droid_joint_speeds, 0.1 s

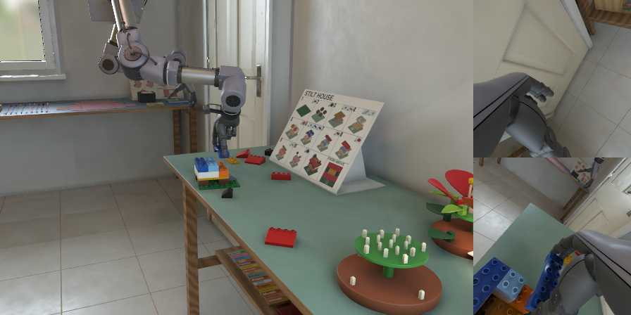R joints 6 34 77 70 -95 -105, 359 -419 95, -1 1 -100, -13 99 1, 90, tips 14 -4 124, 25 100 125, 5 101 125, -12 42 56, -28 39 51. L joints -29 11 126 -4 -89 -1, 219 358 152, -47 26 -85, -88 -2 48, 96, tips 15 12 123, 26 -105 124, 5 -106 125, -16 -106 122, -39 -101 104. Torso joints 576. Base. Camera 254 -1757 428, 11 96 -26, 99 -12 0

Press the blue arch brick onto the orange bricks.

[0.16, 0.22, -0.39, 0.15, -0.07, -0.24, 0.22, 0.000, 0.000, 0.000, 0.000, 0.000, 0.000, 0.000, 0.000, 0.000, 0.000, 0.000, 0.000, 0.000, 0.000, 0.000, 0.01, 0.02, 0.00, 0.01, 0.00, 0.01, 0.00, 0.000, 0.000, 0.000, 0.000, 0.000, 0.000, 0.000, 0.000, 0.000, 0.000, 0.000, 0.000, 0.000, 0.000, 0.000, 0.000, 0.000, 0.000, 0.00]
